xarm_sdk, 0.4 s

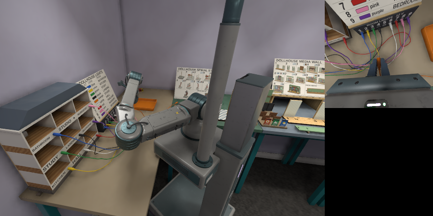R 450 180 954, 30 12 -94, 39 -92 1, 11. Base. Camera -278 612 1426, 61 -62 -49, -71 -71 2
arm.set_servo_cartesian([450.0, 180.1, 954.5, 179.7, -19.2, 22.8])
arm.set_gripper_position(82)
base.move(0.0, 0.0, 0.0)

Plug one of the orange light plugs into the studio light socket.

arm.set_servo_cartesian([389.3, 262.6, 970.7, 180.1, -27.0, 28.0])
arm.set_gripper_position(3)
